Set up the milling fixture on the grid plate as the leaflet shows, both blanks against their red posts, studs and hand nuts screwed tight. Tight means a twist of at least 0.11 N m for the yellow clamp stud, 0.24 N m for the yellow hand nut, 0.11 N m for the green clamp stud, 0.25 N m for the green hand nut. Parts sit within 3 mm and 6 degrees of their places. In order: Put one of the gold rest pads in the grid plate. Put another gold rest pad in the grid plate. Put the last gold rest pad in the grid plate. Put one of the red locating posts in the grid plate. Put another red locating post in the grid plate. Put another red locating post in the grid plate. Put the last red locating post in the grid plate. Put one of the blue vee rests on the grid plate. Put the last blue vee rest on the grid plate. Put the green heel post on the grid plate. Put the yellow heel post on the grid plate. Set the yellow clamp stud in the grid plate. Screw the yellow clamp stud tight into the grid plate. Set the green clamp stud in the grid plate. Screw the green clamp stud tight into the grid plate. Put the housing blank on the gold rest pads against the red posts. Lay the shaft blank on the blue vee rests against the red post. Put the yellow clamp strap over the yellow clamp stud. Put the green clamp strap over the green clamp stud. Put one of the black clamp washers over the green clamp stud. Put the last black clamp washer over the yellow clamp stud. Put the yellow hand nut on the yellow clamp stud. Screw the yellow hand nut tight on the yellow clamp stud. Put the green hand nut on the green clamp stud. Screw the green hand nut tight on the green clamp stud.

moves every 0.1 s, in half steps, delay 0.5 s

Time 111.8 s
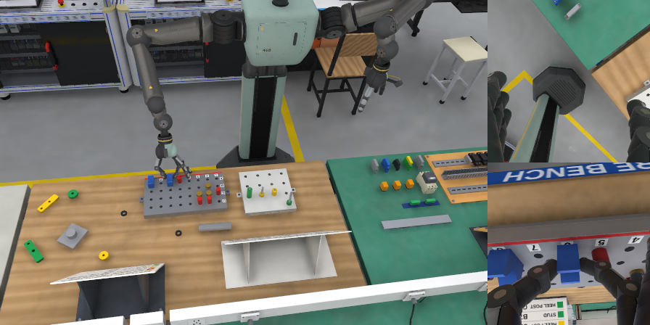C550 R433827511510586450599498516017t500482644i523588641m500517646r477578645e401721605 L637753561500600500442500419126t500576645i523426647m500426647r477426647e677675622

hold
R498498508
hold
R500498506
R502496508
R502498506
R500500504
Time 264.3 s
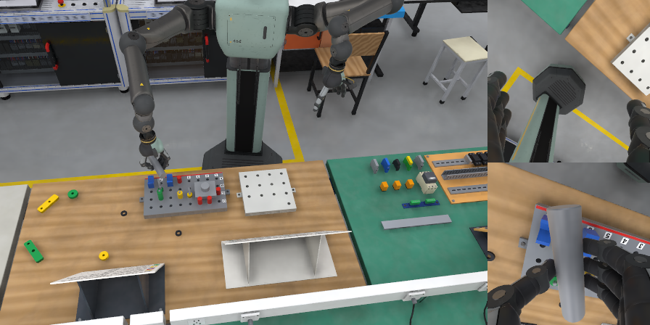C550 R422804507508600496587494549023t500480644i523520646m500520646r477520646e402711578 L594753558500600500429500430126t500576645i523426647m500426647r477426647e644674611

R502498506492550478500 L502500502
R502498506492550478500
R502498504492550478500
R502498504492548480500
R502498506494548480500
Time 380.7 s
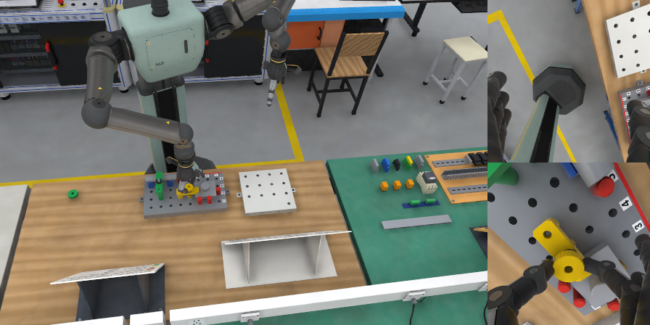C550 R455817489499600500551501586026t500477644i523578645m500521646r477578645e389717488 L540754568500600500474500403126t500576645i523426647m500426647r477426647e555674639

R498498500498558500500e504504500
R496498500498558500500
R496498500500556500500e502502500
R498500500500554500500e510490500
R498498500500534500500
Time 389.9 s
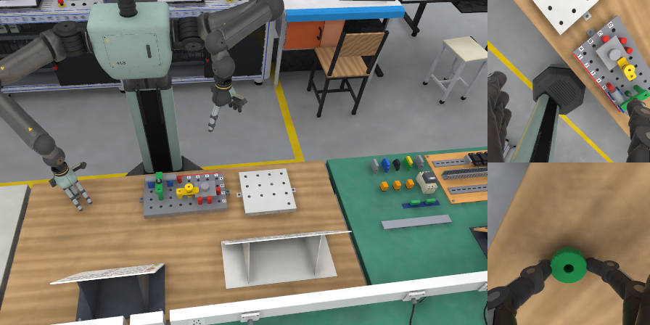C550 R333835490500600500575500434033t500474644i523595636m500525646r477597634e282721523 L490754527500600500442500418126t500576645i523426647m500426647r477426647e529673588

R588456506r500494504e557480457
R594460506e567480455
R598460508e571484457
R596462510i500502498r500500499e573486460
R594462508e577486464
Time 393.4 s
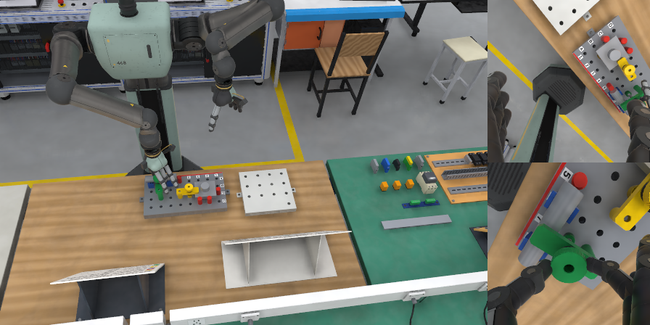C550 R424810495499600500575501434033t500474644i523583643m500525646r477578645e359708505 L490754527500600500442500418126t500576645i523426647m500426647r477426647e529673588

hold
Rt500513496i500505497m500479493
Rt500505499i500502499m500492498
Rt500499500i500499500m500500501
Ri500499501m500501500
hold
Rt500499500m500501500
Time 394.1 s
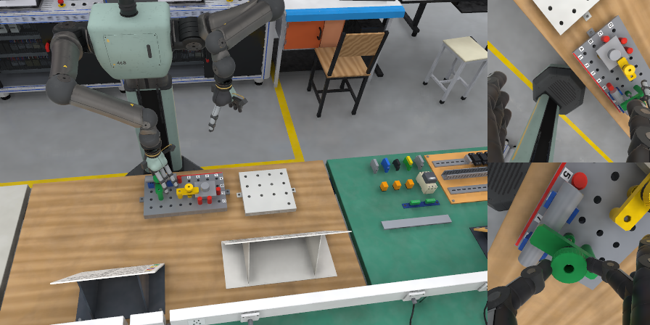C550 R424809495499600499575501434033t500474645i523583643m500525646r477578645e358708505 L490754527500600500442500418126t500576645i523426647m500426647r477426647e529673588

Rt500497500i500503498m500502500r500505498
Rt500494500i500507495m500505500r500510495
Ri500510493m500505500r500514492
Rt500497500i500511492m500503500r500516489
Ri500511491r500513491
Ri500509493r500510492
R496498500500494500500i500506495r500506495
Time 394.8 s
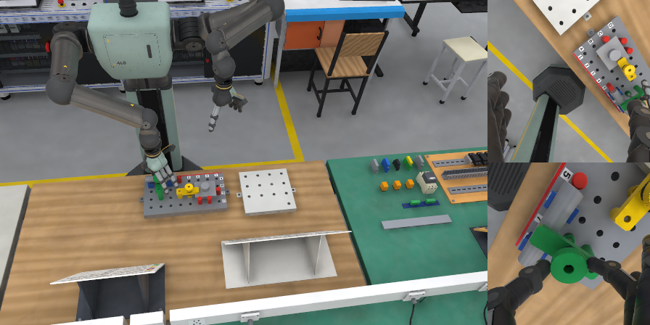C550 R424810495499600499575501434038t500471645i523584643m500527646r477578645e359708505 L490754527500600500442500418126t500576645i523426647m500426647r477426647e529673588

R496498500500460500500r500504497
R498498502500422500500
R498498504500404500500i500503498e516472508
R498498502500400500500
R498498502500398500500i500502498
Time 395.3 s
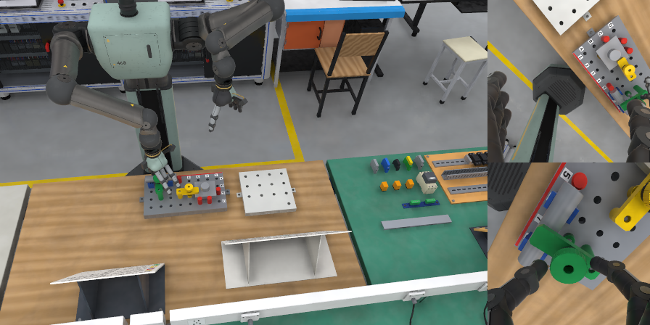C550 R424810495499600499575501434047t500467645i523599632m500531646r477598633e359708505 L490754527500600500442500418126t500576645i523426647m500426647r477426647e529673588

R498498502500400498500i500501499e516470510
R498498502500398498500
R498498502500400500500
R498498502498398500500
R498498500498400500500e512486508
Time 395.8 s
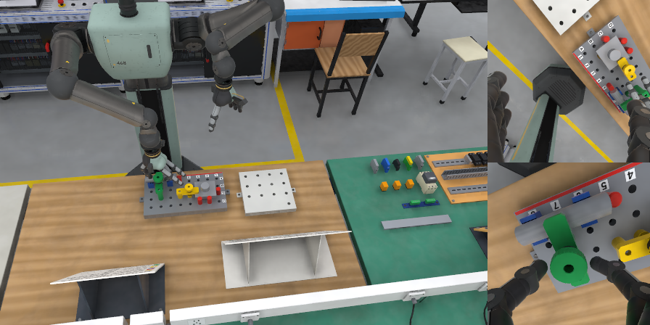C550 R423810495499600500600501496047t500467645i523602630m500531646r477603629e361702506 L490754527500600500442500418126t500576645i523426647m500426647r477426647e529673588

R498498502500398500500
R498498502500400500500e504498502
R496498502500400500500e496510496
R496500502500400500500e500506498
R498500502500398500500e504504500
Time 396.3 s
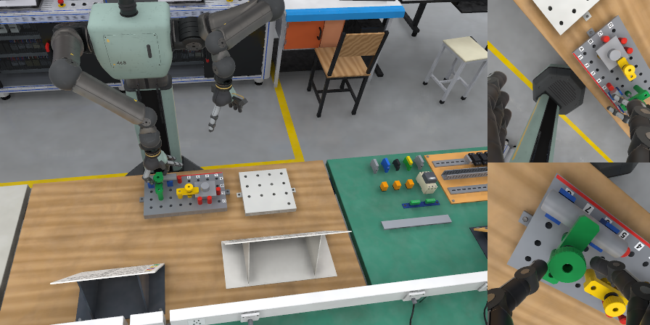C550 R423810495499600499561501579047t500467645i523603629m500531646r477602629e365694509 L490754527500600500442500418126t500576645i523426647m500426647r477426647e529673588

R498498502498400500500e506500502
R498498502498398500500e502504500
R498498502500396500500e500502500
R498498502500400500500e502504500
R498498502500400500500e506500502
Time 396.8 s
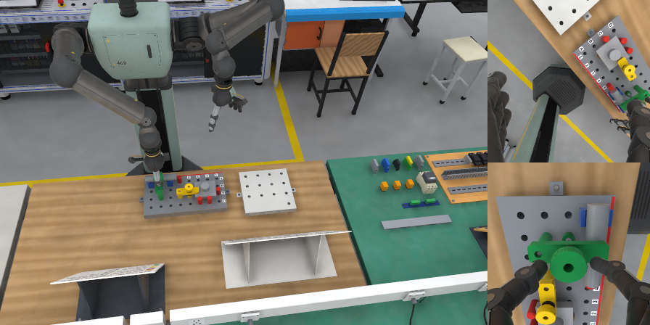C550 R423810495499600500469500595047t500467645i523603629m500531646r477602629e365693509 L490754527500600500442500418126t500576645i523426647m500426647r477426647e529673588

R498498502500400500500e502502500
R498498502500398500500t500501500m500499500e502502500
R496500502500398500500t500505500m500496500e502502500
R498498502500402500500t500508500m500492500e504500502
R498498502498436500500t500510500m500490500
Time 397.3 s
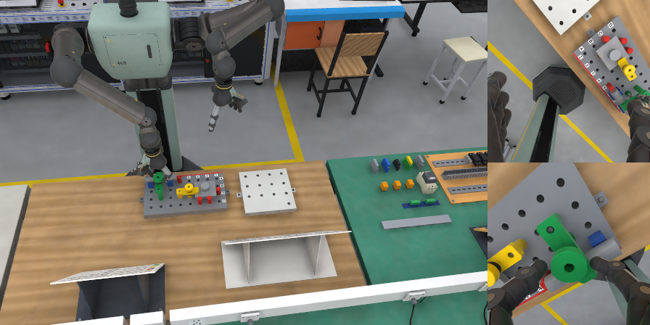C550 R424810495499600499404499528047t500467645i523603629m500531646r477602629e365693509 L490754527500600500442500418126t500576645i523426647m500426647r477426647e529673588

Rt500504499i500499501m500493499
R498498502t500511496i500495505m500481493r500497502
Rt500520492i500494505m500467485r500494505
Rt500523491i500494505m500464483r500494505
Rt500525490i500494505m500462482r500494505
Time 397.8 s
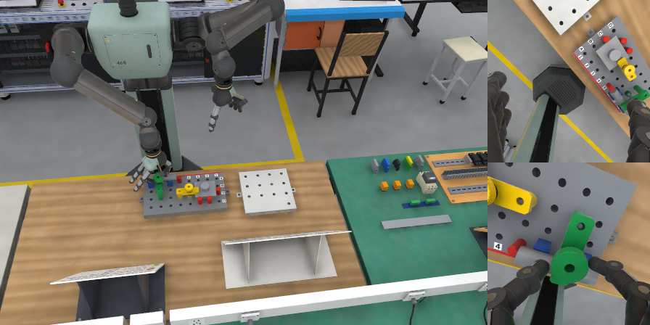C550 R424810495499600500421499439040t500470645i523603629m500528646r477602629e366693509 L490754527500600500442500418126t500576645i523426647m500426647r477426647e529673588

Ri500494505r500494505
R498496502i500493505r500493505
Rr500494504
hold
Ri500497502r500496502
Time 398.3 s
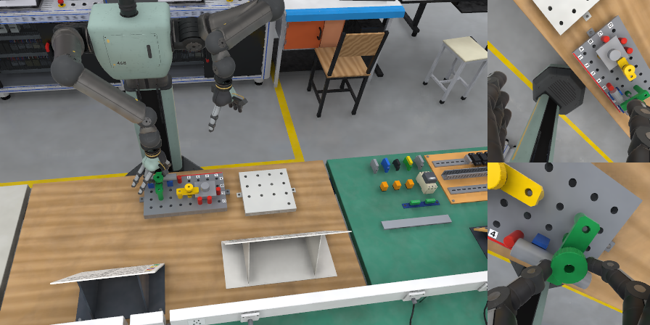C550 R423810495499600499427498431032t500475644i523597634m500525646r477598633e366692510 L490754527500600500442500418126t500576645i523426647m500426647r477426647e529673588

Ri500497502r500496502
R498496502500520498500r500496502
R498496502500564498500r500495502
R496496502502598500500
R498496502502608500500r500495502
R498496502500608500500
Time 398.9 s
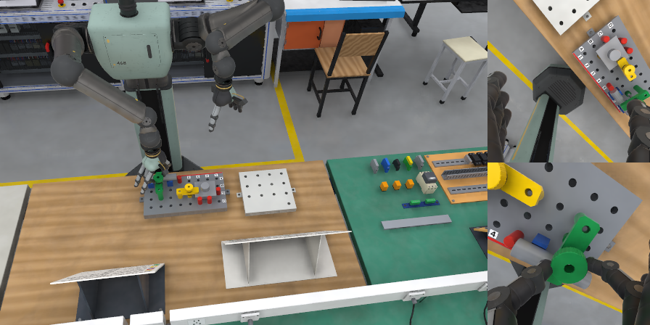C550 R423810495499600499427498432032t500475644i523589640m500524646r477588641e366692510 L490754527500600500442500418126t500576645i523426647m500426647r477426647e529673588

R496496502500610500500
R496496502500608500500
R496496502500610500500e492526494
R496496502500610500500
R496496504500610500500
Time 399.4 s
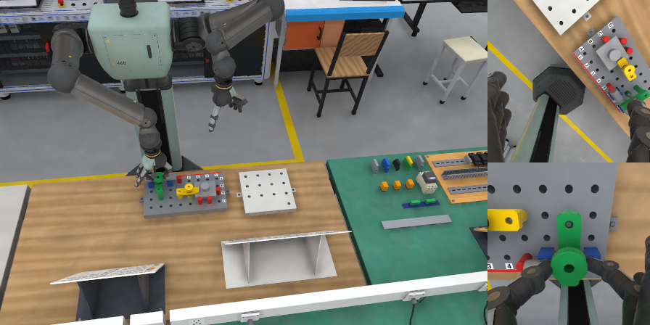C550 R423810495499600500401499488032t500475644i523586642m500524646r477581644e362698507 L490754527500600500442500418126t500576645i523426647m500426647r477426647e529673588

R496496504500612500500e494524496
R498496502500608500500e502508500
R498496504500608500500e506498502
R498496504500608500500e502500500
R498496502500608500500e502500500
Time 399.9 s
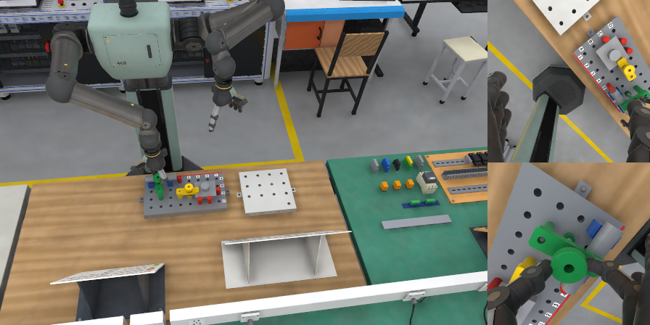C550 R423810495499600500438499579032t500475644i523586642m500524646r477579644e359706505 L490754527500600500442500418126t500576645i523426647m500426647r477426647e529673588

R496496502500610500500e500500500
R496496504500610500500e500498500
R498496502500610500500e502504500
R498496502500612500500e502498500
R498496502500610500500e502498500
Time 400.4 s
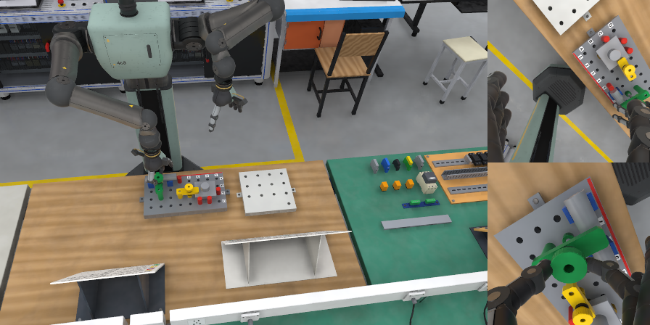C550 R423810495499600500537501593032t500475644i523586642m500524646r477579644e358709504 L490754527500600500442500418126t500576645i523426647m500426647r477426647e529673588

R498496502500608500500e502500500
R498496502500610500500e502504500
R498496502500610500500t500514496m500478493e502502500
R496496502500612500500t500501500m500498500
R496496502500588500500t500499500m500501500e494516496
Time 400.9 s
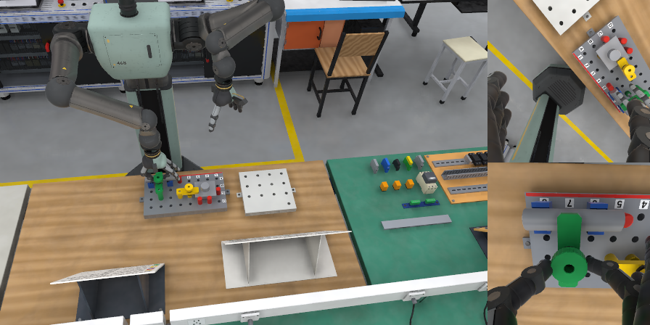C550 R423810495499600500599501514032t500475644i523586642m500524646r477579644e358709504 L490754527500600500442500418126t500576645i523426647m500426647r477426647e529673588

R496498502500546500500
R498498502t500500499m500500499
Rt500499500
Rt500496500m500503500
Rt500494500i500508495m500505500r500511494
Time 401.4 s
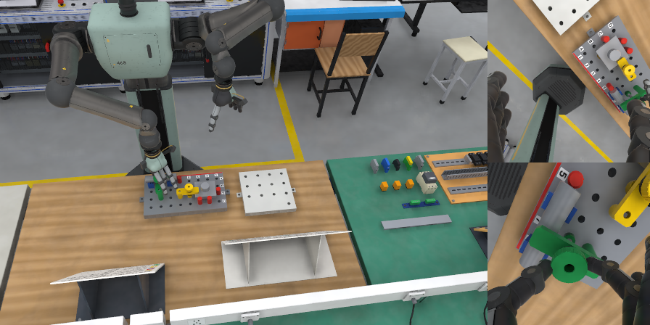C550 R423810495499600500563500422034t500474644i523586642m500525646r477579644e357711504 L490754527500600500442500418126t500576645i523426647m500426647r477426647e529673588

Ri500512491r500517490
Ri500511491r500516490
R498498502500480500500i500508494r500513491
R498498502500436500500t500499501i500507495r500508494
R498498502500402500500r500506496e510474504
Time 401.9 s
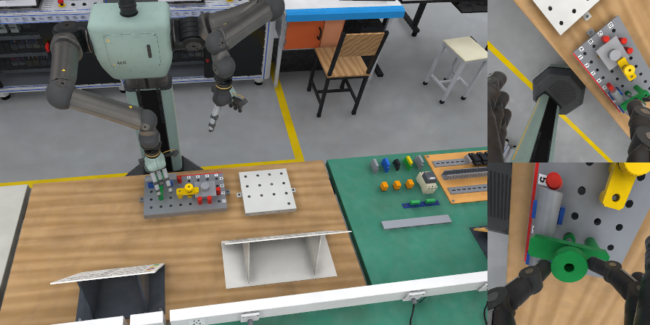C550 R423810495499600500546500411038t500472644i523586642m500528646r477579644e357712504 L490754527500600500442500418126t500576645i523426647m500426647r477426647e529673588

R498498502498392500500
R498498502500392498500e510466506
R498498502500390500500i500501499r500501499
R496498502500388500500
R498498502500390500500
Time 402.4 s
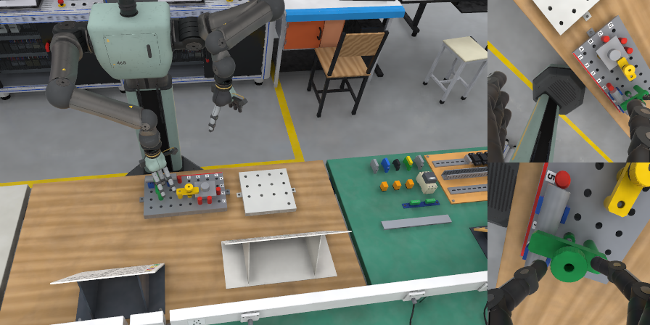C550 R423810495499600500564501424048t500467644i523600631m500532646r477599632e357711504 L490754527500600500442500418126t500576645i523426647m500426647r477426647e529673588

R498498502500392500500e520468512
R498498502500392500500
R498498502500390500500
R498498502500390500500
R498498502498390498500e512486508
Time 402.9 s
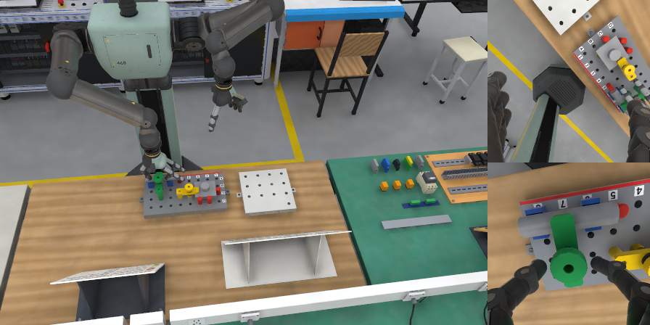C550 R423810495499600500598501517048t500466645i523602629m500532646r477601631e360702506 L490754527500600500442500418126t500576645i523426647m500426647r477426647e529673588

R498498502498392498500e500500500
R496498502500392500500e496510496
R496498502500390500500
R498500502500390500500e506500502
R498498502498388500500e500506498
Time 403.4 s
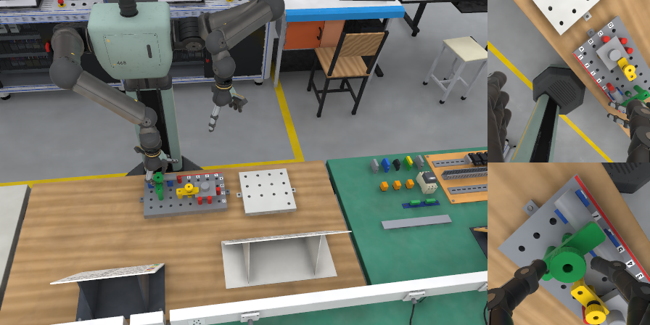C550 R423810495499600500535501594048t500466645i523602629m500532646r477601630e365693509 L490754527500600500442500418126t500576645i523426647m500426647r477426647e529673588

R498498502498390500500e500506498
R498498502500390500500e502502500
R498500502500392500500e506500502
R498500502500392500500e506502502
R498498502498390500500t500504500m500498501r500501499e502502500
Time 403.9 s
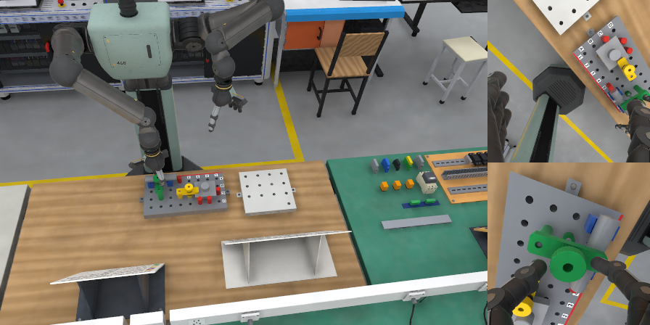C550 R423810495499600500438500578048t500466645i523602629m500532646r477601630e365693509 L490754527500600500442500418126t500576645i523426647m500426647r477426647e529673588

R496498502498390500500t500507500m500494501e498506498
R496498502500412500500t500510500m500491501
R498498502500456500500t500506500m500490500
Rt500506500m500498500
Rt500509497i500498502m500486495r500501499
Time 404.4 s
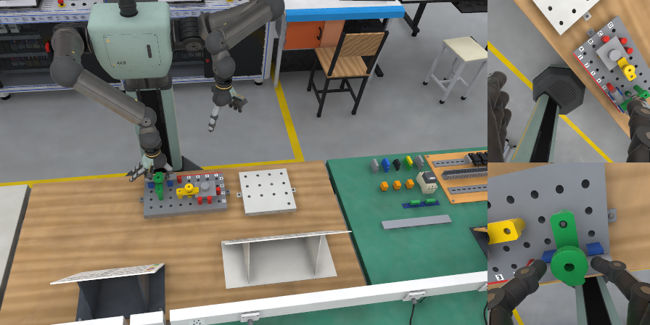C550 R423810495499600500401499486048t500466645i523602629m500532646r477601630e366693509 L490754527500600500442500418126t500576645i523426647m500426647r477426647e529673588

Rt500519493i500494505m500471488r500498502
R498498500500520500500t500526489m500460480r500495504
R498498500500564500500i500494505r500493506
R496496502500598498500t500526489i500494505m500460480r500493505
R496496500500608498500i500493505r500493505
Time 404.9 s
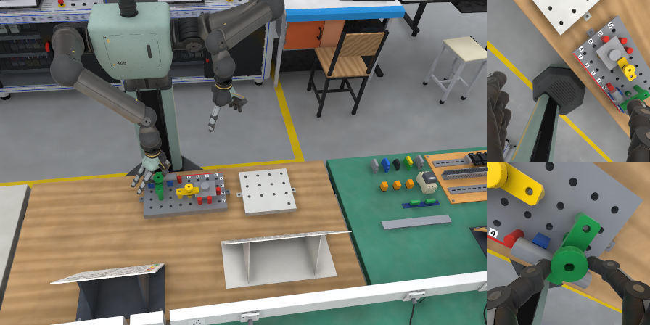C550 R423810495499600499428499431036t500473646i523602629m500527648r477601631e366692510 L490754527500600500442500418126t500576645i523426647m500426647r477426647e529673588

R496498500500608500500i500493505r500494504
R496496502500612500500r500494504
R496496502500612500500i500495503
R496498502500608500500
R496496502500610500500
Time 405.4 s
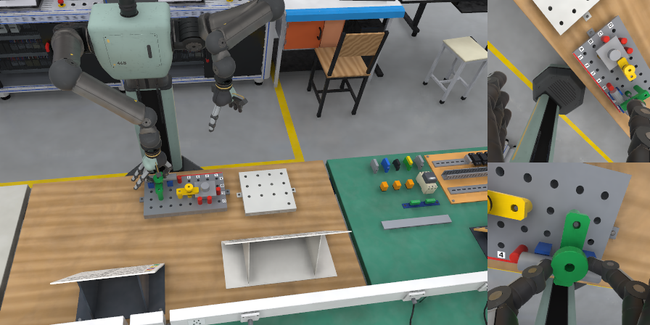C550 R423810495499600499405499468032t500475645i523596635m500525646r477594637e363696508 L490754527500600500442500418126t500576645i523426647m500426647r477426647e529673588

R496496502500612500500i500497502r500499501e490528494
R496498504500608500500e498510498
R496496504500610500500i500497501r500500499e502508500
R496496504500608500500i500499500r500503498e502502500
R496498504500608498500e500498500
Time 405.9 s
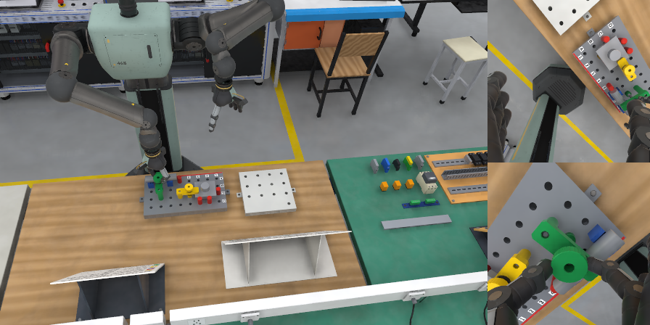C550 R424810495499600499423500564032t500475645i523587641m500525646r477586642e359706505 L491754527500600500442500418126t500576645i523426647m500426647r477426647e529673588

R496496504500610498500i500497501e504494502
R496496504502608500500
R498496504502608500500e502502500
R498496504500608500500i500497501e506496502
R498496504500612500500e506494502
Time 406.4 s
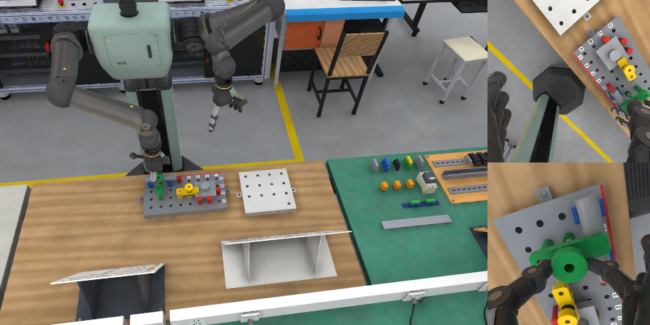C550 R423810494499600499517501599032t500475645i523583643m500525646r477584643e358710504 L490754527500600500442500418126t500576645i523426647m500426647r477426647e529673588

R498496504500612500500e502498500
R498496504500610500500e502500500
R498496504500610500500e502496500
R498498502500610498500t500515495m500476492r500501499e500500500
R498496502500610500500t500501500m500497500r500501500
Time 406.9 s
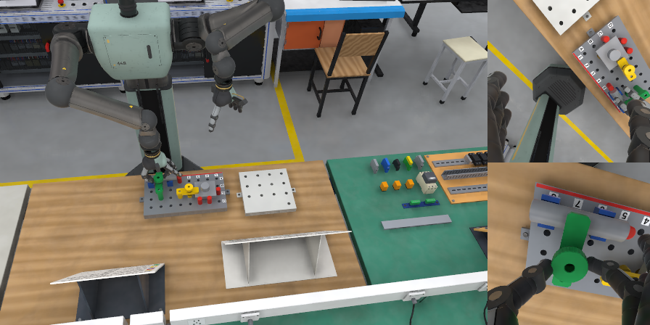C550 R423810494499600500593501536032t500475645i523579644m500525646r477587641e357710504 L490754527500600500442500418126t500576645i523426647m500426647r477426647e529673588

R498496502500590500500t500499500m500501500
R498498502500544500500r500501499
R498498502500512500500t500500499m500500499
Rt500499500
Rt500496500m500504500
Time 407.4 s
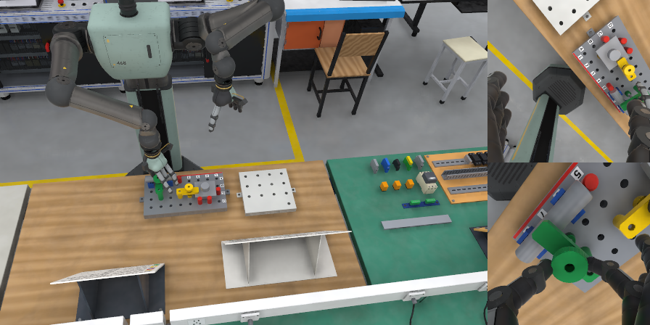C550 R423810495499600500578500437032t500475645i523578645m500525647r477587642e357710504 L490754527500600500442500418126t500576645i523426647m500426647r477426647e529673588

Rt500493500i500511494m500506500r500507495
Ri500517491m500505500r500512492
Rt500496500m500502500r500512491
R496500502500480500500i500512492r500509493
R498498502500436500500i500509493r500506495e504480500
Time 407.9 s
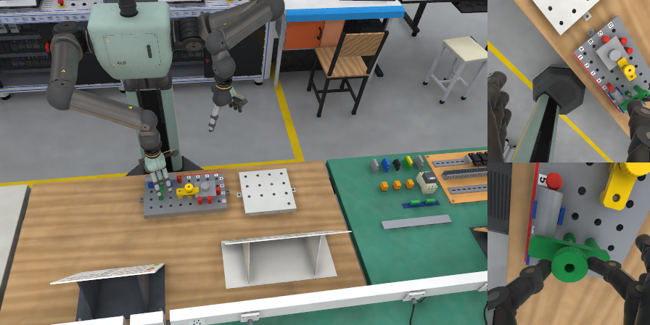C550 R423810495499600500546500411038t500472645i523578645m500528647r477587641e357713504 L490754527500600500442500418126t500576645i523426647m500426647r477426647e529673588

R498498502498402500500i500507494
R498498502498392500500i500505496
R498498502500392500500e512468506
R498498502502390500500
R498498502500390500500
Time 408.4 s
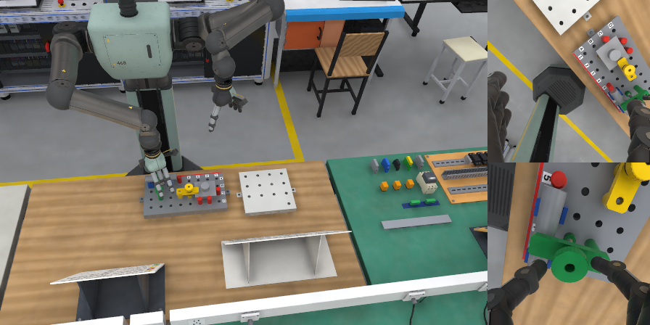C550 R423810495499600500557501418048t500467645i523596635m500532647r477600632e357713504 L490754527500600500442500418126t500576645i523426647m500426647r477426647e529673588

R498498502500390500500e516468510
R498498502500392500500
R498498502500390500500
R498498502500390500500e520468514
R498498502500392500500
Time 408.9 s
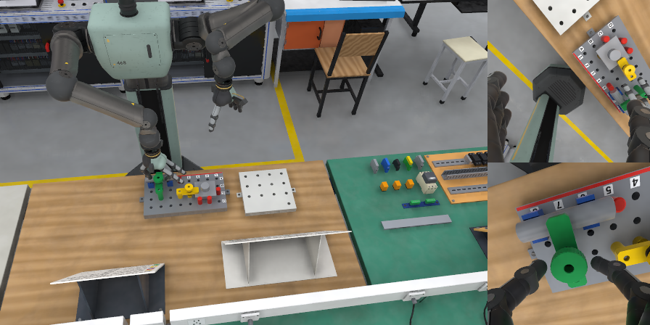C550 R423810495499600500600501506048t500466645i523603629m500532647r477602630e360704505 L490754527500600500442500418126t500576645i523426647m500426647r477426647e529673588

R498498502500390500500e512484508
R498498502500390498500e502500500
R496500500500392498500e498504498
R496500500498392500500e502502500
R498498502498390500500e502504500
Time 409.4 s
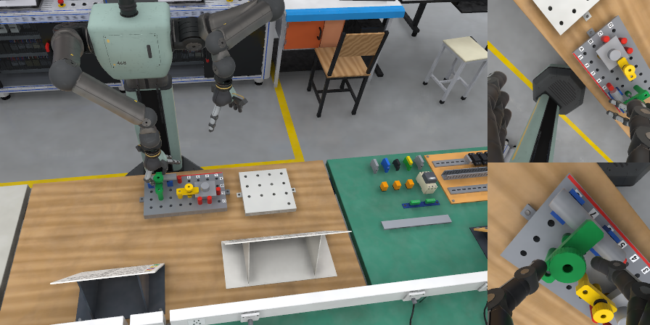C550 R423810495499600500546501589048t500466645i523603629m500532647r477602630e364695508 L490754527500600500442500418126t500576645i523426647m500426647r477426647e529673588

R498498504500390500500e500508498
R498498502500392500500e506502502
R498498502498390500500e506500502
R498498502498390500500e502502500
R496498502500390500500e498504498
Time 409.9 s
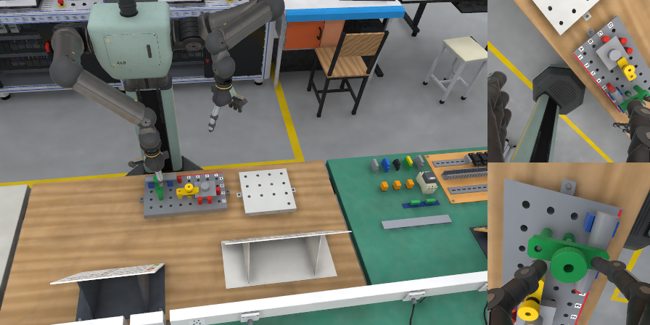C550 R423810495499600499446500584048t500466645i523603629m500532647r477602630e365693509 L490754527500600500442500418126t500576645i523426647m500426647r477426647e529673588

R498498502500390500500t500503500m500497500e502504500
R498498502500392500500t500507500m500493500e502502500
R498498502500412500500t500510500m500490500e506500502
R498498502500456500500t500503500m500497500
R498498502500488500500t500509498i500498502m500486496r500499501
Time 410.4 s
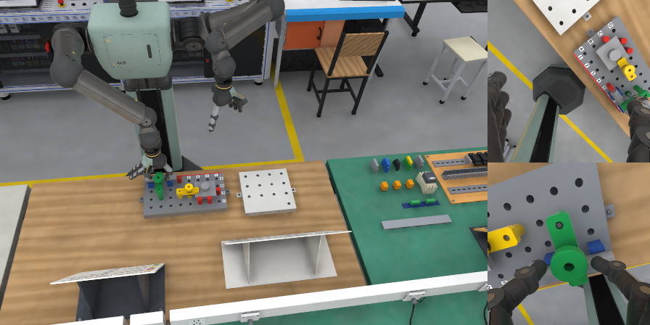C550 R423810495499600499400499496048t500466645i523603629m500532647r477602630e365693509 L490754527500600500442500418126t500576645i523426647m500426647r477426647e529673588

Rt500518494i500495504m500471488r500496503
Rt500525490i500493506m500461481r500493506
R498498502500522498500i500494505m500463482r500494505
R498498502500564498500t500526490i500494505m500461482r500494505
R498498502500598500500i500494505r500494505
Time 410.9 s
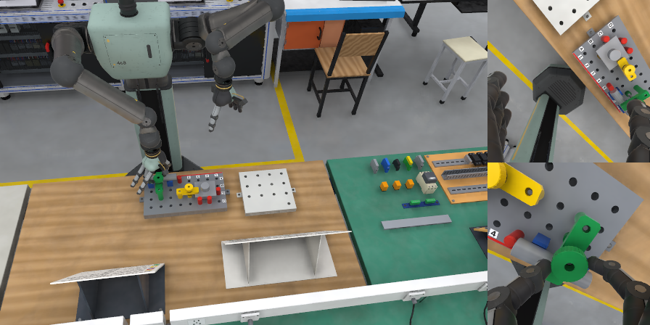C550 R423810495499600500427499431037t500472645i523603629m500527647r477602630e366693509 L490754527500600500442500418126t500576645i523426647m500426647r477426647e529673588

R498498500500608500500i500494504r500494504
R498498500500610500500
R498498500500612500500i500497502r500496502
R496498500500610500500i500496503r500495503
R496498500500608500500r500495503
